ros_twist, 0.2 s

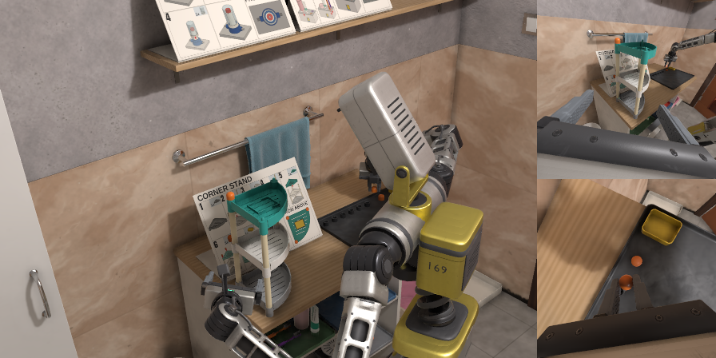R 396 -625 74, 12 -33 -94, -94 -34 0, 22. L 356 320 293, 48 -84 -24, -88 -45 -17, 110. Base. Camera -363 1192 1171, 50 -73 -47, -84 -54 -6

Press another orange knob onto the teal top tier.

right_twist: {linear: {x: -0.013, y: 0.118, z: 0.187}, angular: {x: 0.00, y: -0.01, z: 0.54}}
right_gripper: {position: 0.000}
left_twist: {linear: {x: 0.000, y: 0.000, z: 0.000}, angular: {x: 0.00, y: 0.00, z: 0.00}}
left_gripper: {position: 0.110}
cmd_vel: {linear: {x: 0.000, y: 0.000}, angular: {z: 0.00}}
